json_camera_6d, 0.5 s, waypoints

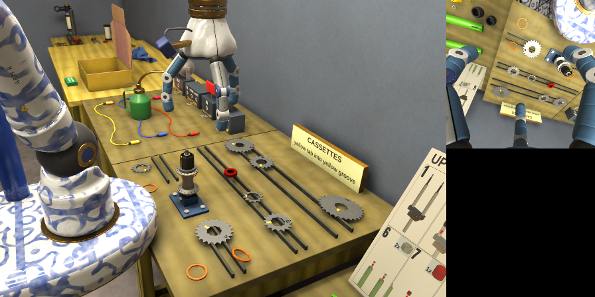R -26 -71 636, -2 89 46, -35 -44 83, 121, tips 0 -68 147, 59 34 147, -59 34 147. Base. Camera 603, 2 -89 -46
{"arm": {"position": [-0.026, -0.071, 0.636], "rotation": [-0.938, 0.144, -0.315, -0.346, -0.435, 0.831], "gripper": 0.121, "thumb": [0.000, -0.068, 0.147], "index": [0.059, 0.034, 0.147], "middle": [-0.059, 0.034, 0.147]}, "base": [0.000, 0.000, 0.000]}

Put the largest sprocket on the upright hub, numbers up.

{"arm": {"position": [-0.053, -0.048, 0.759], "rotation": [-0.998, 0.013, -0.067, -0.066, -0.464, 0.883], "gripper": 0.096, "thumb": [0.000, -0.063, 0.148], "index": [0.048, 0.028, 0.147], "middle": [-0.048, 0.028, 0.147]}, "base": [0.000, 0.000, 0.000]}
